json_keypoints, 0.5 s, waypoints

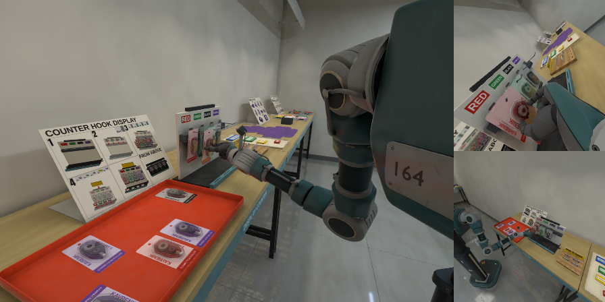R 240 -714 159, 82 -56 -7, -57 -82 -1, 23, tips 15 20 124, 15 73 125, 7 45 62, -10 42 56, -22 42 51. Base. Camera 327 156 400, -16 -94 -28, -99 17 2
{"arm": {"points": [141.5, -646.0, 167.5, 252.5, -695.7, 158.9, 227.9, -731.6, 158.6], "thumb": [14.9, 20.5, 124.0], "index": [14.7, 72.7, 125.3], "middle": [6.7, 45.1, 62.5], "ring": [-10.4, 42.2, 56.1], "little": [-22.0, 42.0, 50.6]}, "base": [0.0, 0.0, 0.000]}

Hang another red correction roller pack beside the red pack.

{"arm": {"points": [159.5, -659.9, 162.9, 266.3, -715.8, 153.9, 250.3, -739.1, 153.5], "thumb": [16.2, 40.2, 119.6], "index": [17.2, 53.4, 120.8], "middle": [6.7, 44.8, 62.9], "ring": [-10.6, 42.4, 56.0], "little": [-21.5, 41.6, 50.9]}}
